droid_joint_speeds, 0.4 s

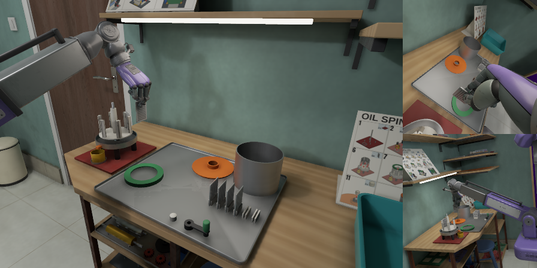R joints 3 114 202 -27 -100 73, 727 -100 253, 11 16 -98, 16 -98 -14, 0, tips 15 39 122, 21 53 121, 5 52 122, -9 31 78, -18 32 70. Torso joints 483. Base. Camera 193 -738 484, 75 53 -39, 59 -81 3

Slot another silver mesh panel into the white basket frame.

[-0.30, 0.01, 0.007, -0.07, -0.12, 0.23, 1.00, 0.000, 0.000, 0.000, 0.000, 0.000, 0.000, 0.000, 0.000, 0.000, 0.000, 0.000, 0.000, 0.000, 0.000, 0.000, 0.000, 0.000, 0.000, 0.000]
